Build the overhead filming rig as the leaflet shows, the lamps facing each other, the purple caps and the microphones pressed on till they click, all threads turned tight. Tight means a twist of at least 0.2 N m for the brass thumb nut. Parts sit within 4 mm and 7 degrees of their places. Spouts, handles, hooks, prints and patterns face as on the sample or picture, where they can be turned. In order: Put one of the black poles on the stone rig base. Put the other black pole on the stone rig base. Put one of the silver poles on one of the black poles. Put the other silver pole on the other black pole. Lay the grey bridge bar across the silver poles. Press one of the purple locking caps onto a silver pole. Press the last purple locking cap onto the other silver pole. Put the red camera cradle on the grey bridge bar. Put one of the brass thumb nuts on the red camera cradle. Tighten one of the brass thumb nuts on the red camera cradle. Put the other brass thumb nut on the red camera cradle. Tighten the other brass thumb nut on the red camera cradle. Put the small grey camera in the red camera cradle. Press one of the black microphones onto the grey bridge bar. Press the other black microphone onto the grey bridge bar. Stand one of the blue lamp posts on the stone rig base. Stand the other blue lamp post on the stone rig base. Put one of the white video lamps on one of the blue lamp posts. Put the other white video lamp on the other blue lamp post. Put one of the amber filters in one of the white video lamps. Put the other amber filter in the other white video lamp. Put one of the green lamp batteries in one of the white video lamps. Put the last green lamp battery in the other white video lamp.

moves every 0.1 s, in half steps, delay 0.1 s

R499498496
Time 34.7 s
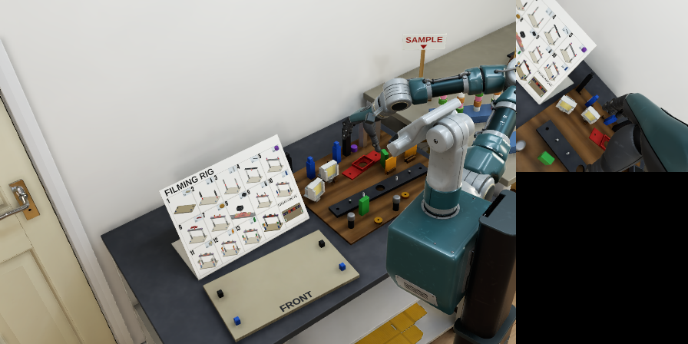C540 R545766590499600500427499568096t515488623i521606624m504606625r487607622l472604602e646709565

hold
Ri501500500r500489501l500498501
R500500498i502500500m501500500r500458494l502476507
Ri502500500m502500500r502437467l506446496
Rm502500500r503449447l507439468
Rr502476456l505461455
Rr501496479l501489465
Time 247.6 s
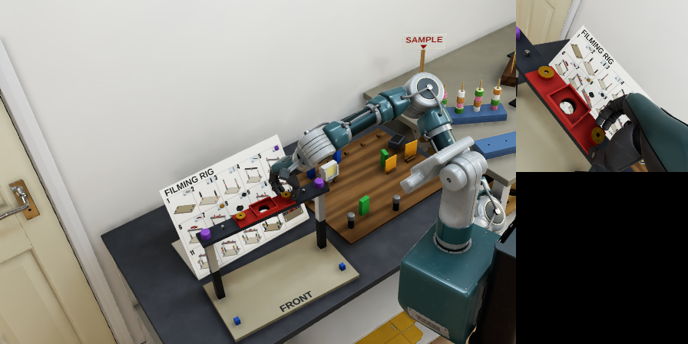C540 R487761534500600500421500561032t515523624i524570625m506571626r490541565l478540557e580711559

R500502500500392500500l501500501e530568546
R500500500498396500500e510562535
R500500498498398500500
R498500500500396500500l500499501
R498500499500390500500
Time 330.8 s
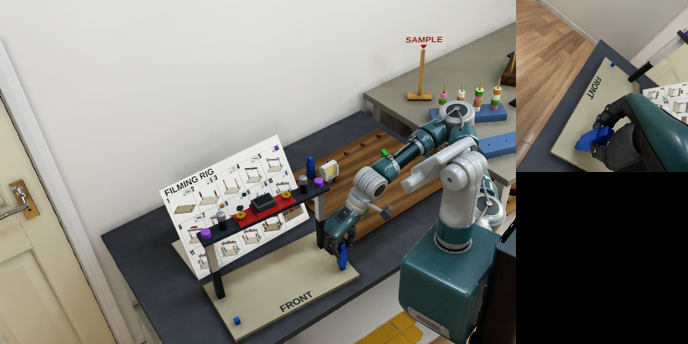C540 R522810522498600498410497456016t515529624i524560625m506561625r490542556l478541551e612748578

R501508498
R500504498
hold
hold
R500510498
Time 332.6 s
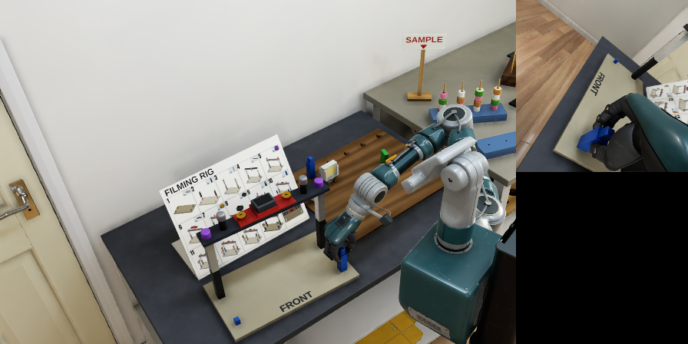C540 R522816522498600498410497456016t515529624i524560625m506560625r490542556l478541551e611752579

R501498498t500499500i500501500r500499500
Rt500498500i500501500m500501500e504492499
R500496498t500498500i500502500m500502500
R499492496t500495500i500506500m500506500r500500501l500499501
R499470496t500497500i500507500m500506500r500498503l501498503
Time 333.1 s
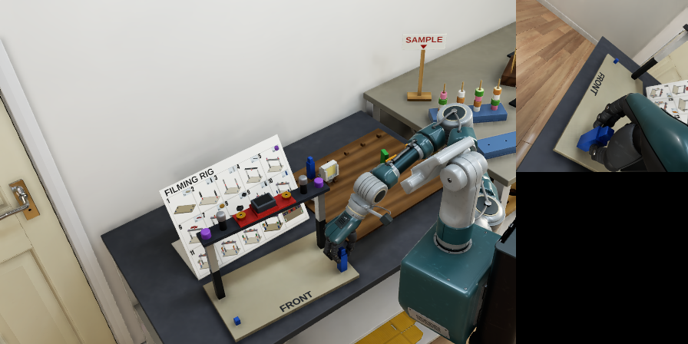C540 R522816523498600498410497456022t515526624i524562626m507563626r490542556l478541551e611751579

R501450496t501500500i500505500r500499506l501498505
R500444498502502500500
R500452498502506500500r500500503
R502464501500514500500r500500502l500500502
R508472508500522502500t500498500i500502500m500502500r500500502
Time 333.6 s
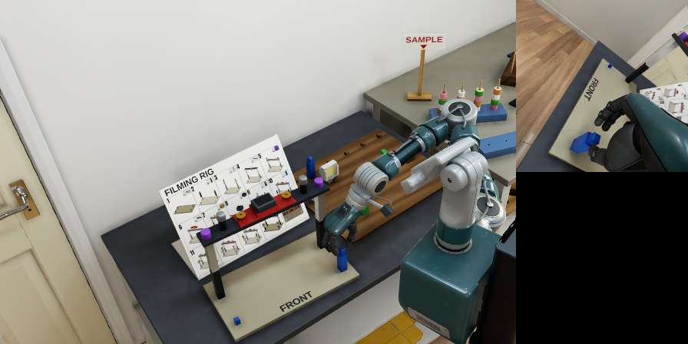C540 R522805523498600499410498457029t515525624i524569626m507569626r490540562l479539556e613746578

R523476527502528501500t500497500i500503500m500503500r500500502l500500502
R534476549504532501500r500500502
R544480574507534503500r500500502l501500502e594508480
R545486592509534502500t500499500
R531494606511536502500
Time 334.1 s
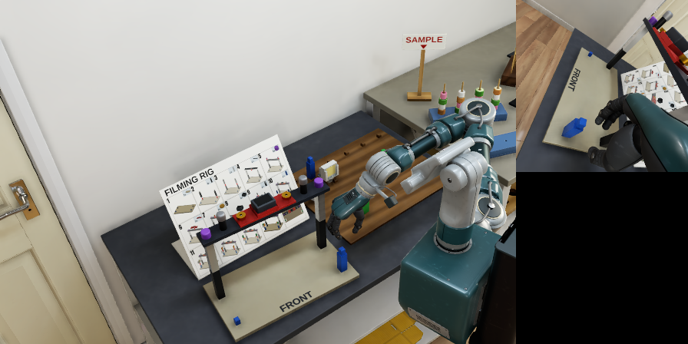C540 R528799533496600502402496480035t515522624i524572626m507572626r490540565l478539559e626746575

R510500613510538500500
R490502615508540500500
R478502616508540500500
R470504614508540500500
R465504613508540498500e466488512
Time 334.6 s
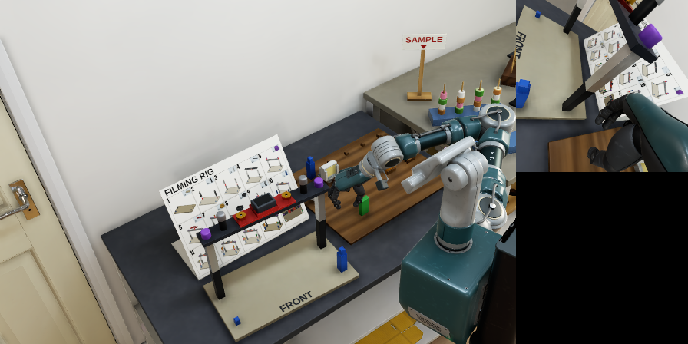C540 R530799562497600509401496513035t515522624i524572626m507572626r490540566l479539559e636750573

R463502612508540498500e454482513
R463502612508540498500
R461502612508540498500
R461502612508538498500
R458500611508538498500e431488512
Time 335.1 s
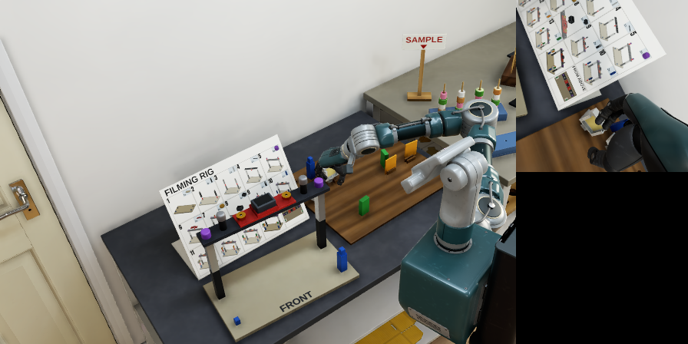C540 R521800591503599514411496546035t515522624i524572626m507572626r490540566l479539559e624747576

R458500611508538498500e424488510
R457500611505538497500e416492508
R458502609505536497500e411500505
R463502595506532499500e414502502
R471506575506528499500
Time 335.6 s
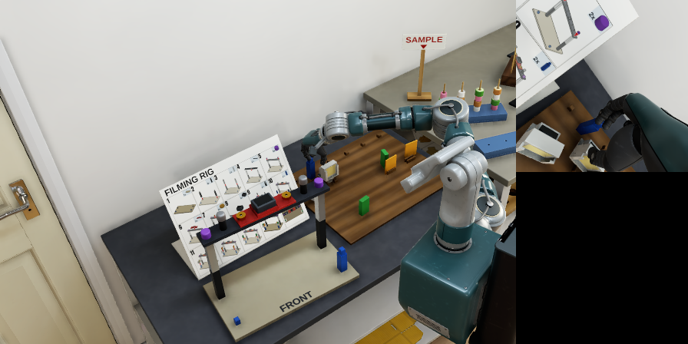C540 R512800620511598516431496572035t515522624i524572626m507572626r490540566l479539559e605745578

R482512545504518499500
R490518519502508500500
R497512503
hold
hold
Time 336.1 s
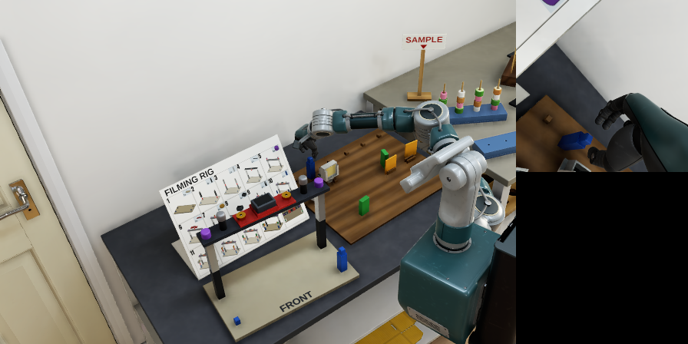C540 R508804631514598516442495581035t515522624i524572626m507572626r490540566l479539559e594746578

hold
hold
R501516494t500501500m500499500
R501534494
R501548496
R501548498t500502500i500496500m500497500
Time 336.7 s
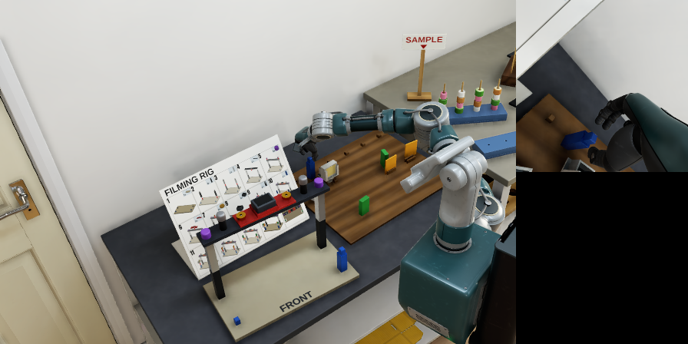C540 R508807631514598516441495581034t515522624i524572626m507571626r490540566l479539559e594748578

R501544498t500504500i500494500m500494500
R501536496t500504500i500494500e494510499
R499520496t500504500i500494499m500494499e494506499
Rt500504500i500494499m500494499
Rt500504500i500494500m500494500
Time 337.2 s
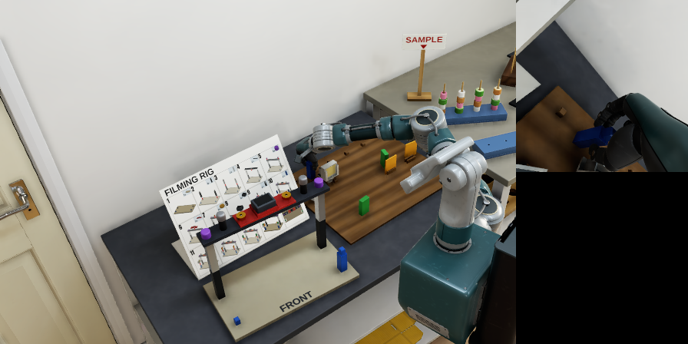C540 R508817631514598516441495581023t515526624i524565626m507565626r490540566l479539559e593751578

Rt500499500
Rt500505499i499499500m500499499
Rt501516496i498496498m499495497r500500498l500500498
Rt502526491i498492496m499491495r500500497
Rt502525491i498489496m499489495l501500497
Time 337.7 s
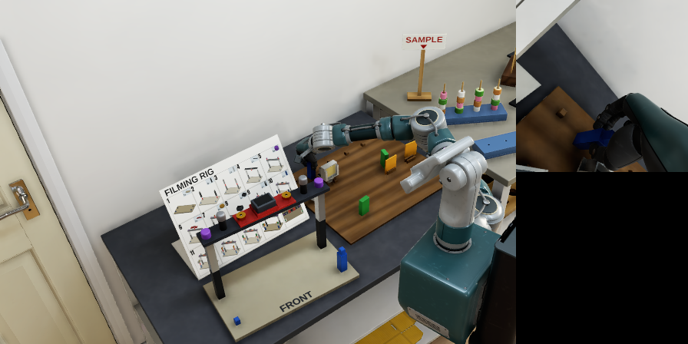C540 R507817631514598516441495581018t515528624i523562626m506562625r490540566l479539559e593752578

Rt502524491i499487495m499487494r500500497
R501482498500498500500r500500497l501501497
R501456498
R504426489500492500500r500500497l500500498
R508404471500484500500l500500498e532460496
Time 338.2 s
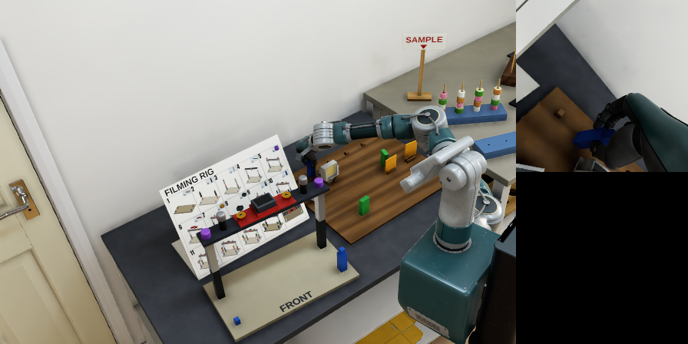C540 R508814631514598516441495580016t515530624i524562625m505561625r490540561l479540555e594750578

R514394454500478500500
R521398433500478500500r500501497l500501498
R526414418500478500500
R530424409500478500500
R532432402500478500500e557480490
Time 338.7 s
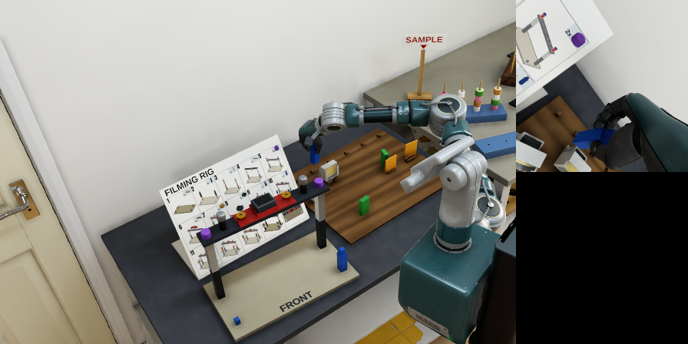C540 R512790619511598519428494569016t515530624i524562625m505561625r490541557l479540552e606741577

R533438398498480499500r500501499l500501499e553476487
R532446394498480499500
R534452391500482498500
R533456389500482500500r499502499
R533456387498482499500
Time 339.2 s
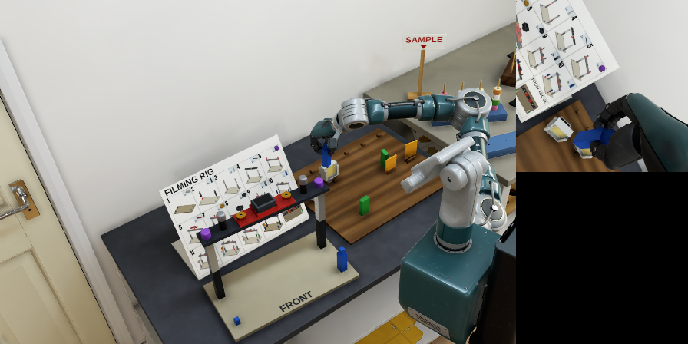C540 R520775594507598521417494555016t515530624i524562625m505561625r490542556l478541551e620737574

R528458386498480499500e526482488
R524462383500478498500
R519466380500478500500
R514468379500476498500
R504474380498474499500
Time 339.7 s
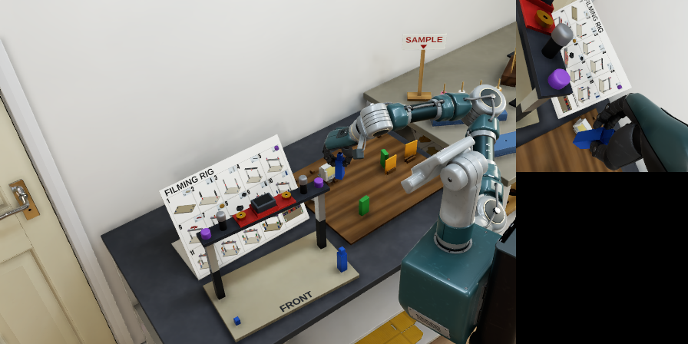C540 R527766566504597522408494540016t515530624i524562625m505561625r490543556l478542551e625732572

R492480379498470499500e473464492
R474492381498466499500e455460492
R456502385500464500500e437462494
R438516395500464500500e417470497
R426526407500466500500e404478496
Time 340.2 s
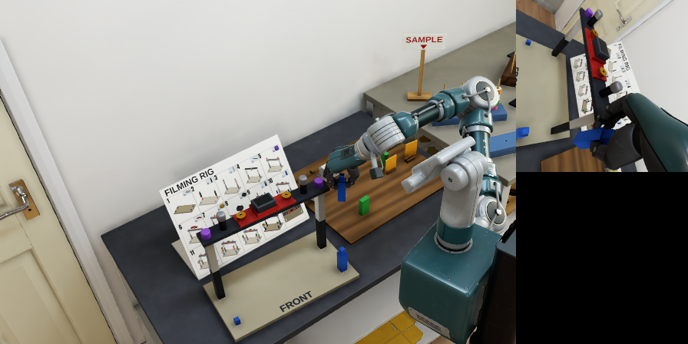C540 R523762537498597523401495514016t515530624i524562625m505561625r490543556l478542551e616723570

R418534417498470500500e398486494
R416540421498474500500e393492491
R413544426500476500500e390500485
R410546431500480500500t501524492i497487496e388506479
R409550435500482500500e391514475
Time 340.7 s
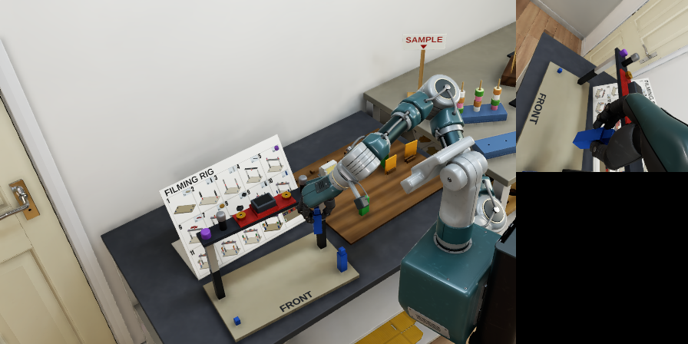C540 R503770516494597522401496488016t515530624i524562625m505561625r490543556l478542551e589719567

R409552437500484502500e395520472
R408554440500486502500e396526467
R406554442499488502500e400530462
R405554445499490502500
R405556447500490502500
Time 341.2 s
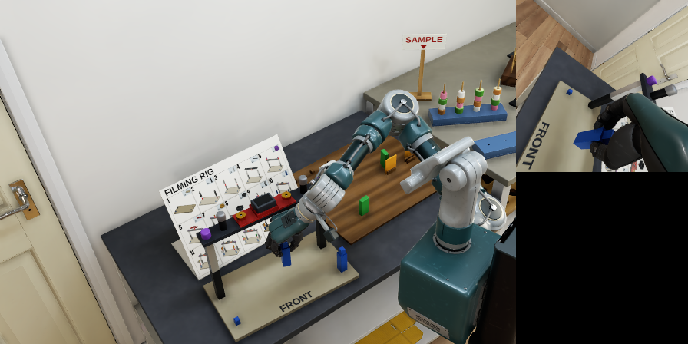C540 R480783500491597520403497475016t515530624i523561625m505561625r490543556l478542551e562723558

R405556447500488502500
R405558447500486502500e419548445
R407556448500484502500e424568450
R412556449500482502500e430596457
R427550460500482502500e446610470
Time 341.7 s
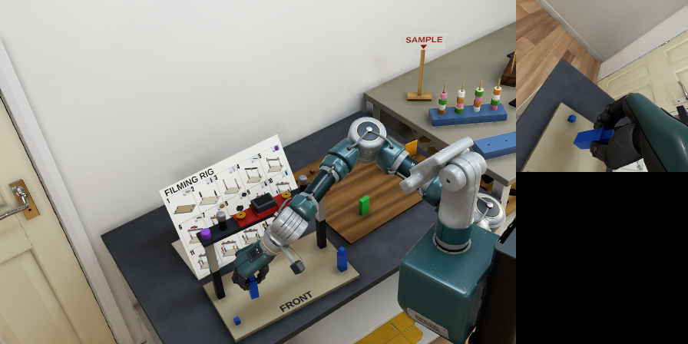C540 R457797486489597519407496464016t515530624i523561625m505561625r490543556l478542551e541735546

R450538473500482502500e467594481
R472528488500486502500e484570492
R490528494500492502500e494562499
R498522499e499548502
R502512500500498500500
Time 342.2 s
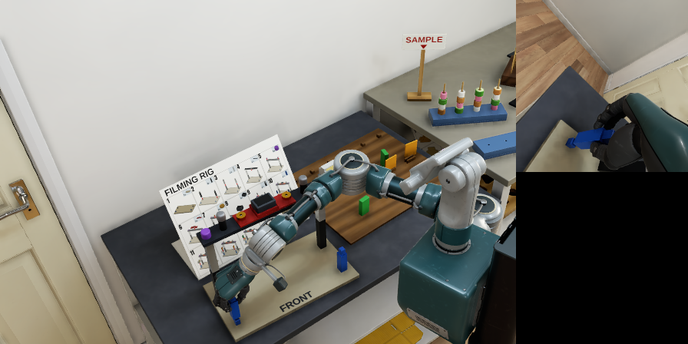C540 R445807480486597518412496452016t515530624i523561625m505561625r490543556l478542551e532756541

hold
hold
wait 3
R502500501
hold
hold
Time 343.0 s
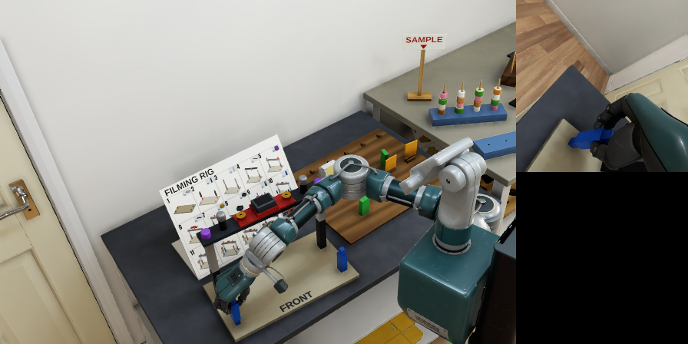C540 R445809480486597518413496451016t515530624i523561625m505561625r490543556l478542551e532759541

hold
R502500500
R500504500500502500500
R500508502500504498500
R500510500
R500510500
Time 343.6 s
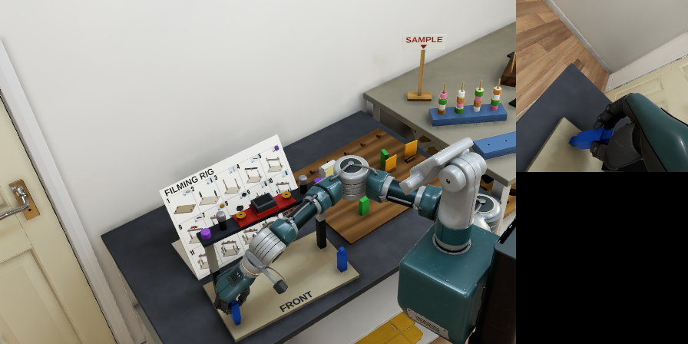C540 R445810481487598518412497453016t515530624i523561625m505561625r490543556l478542551e532760541

R500510500t501524491m500488495
R502508500
R502506500
hold
hold
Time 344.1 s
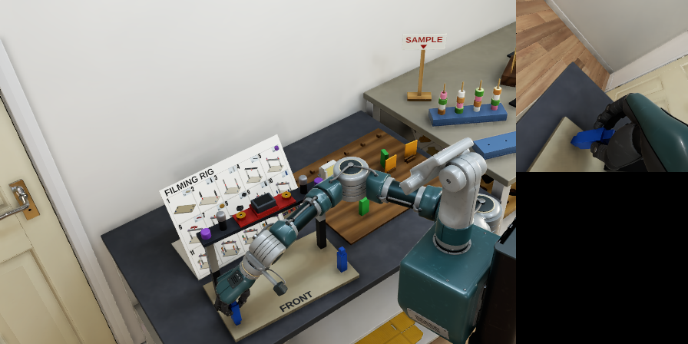C540 R445812481487598518412497453016t514530624i523561625m506561625r490543556l478542551e532761541

R502512500
R502520500
R502524500
R502526500
R502528500
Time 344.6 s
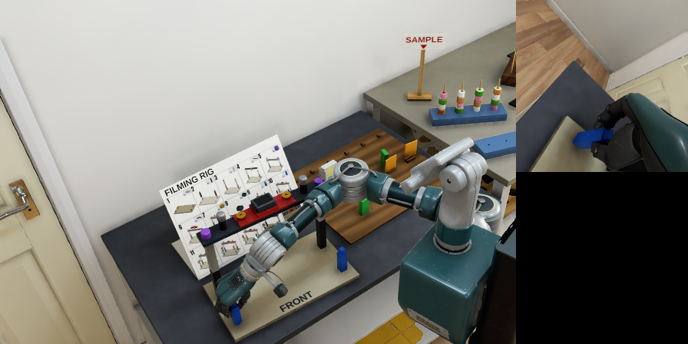C540 R445814481487598518412497453016t513530624i523561625m506561625r490543556l478542551e532762541

R500526500e500524498
R500520500e500522498
Re500518498
R500516502501500498500
hold
